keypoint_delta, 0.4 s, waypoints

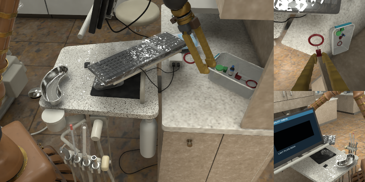R 290 727 865, 48 85 -23, 70 -20 69, 22. Camera 908, -1 71 70, 100 1 0

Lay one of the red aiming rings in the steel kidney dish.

R374452475485508516458519483
